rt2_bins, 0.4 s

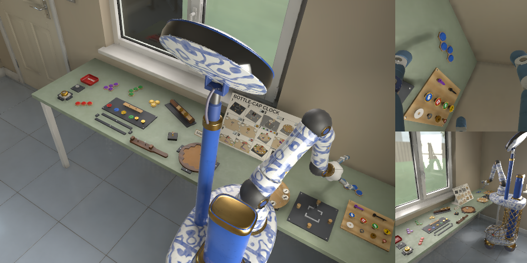R 518 -263 212, 70 -40 -59, 10 -76 64, 142, tips 0 -82 147, 71 41 147, -71 41 147. Base. Camera -687 -153 1352, 64 35 -69, 53 -84 6

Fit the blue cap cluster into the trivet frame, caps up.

0 128 128 128 128 128 128 0 128 128 128 128 128 128 128 128 128 166 75 130
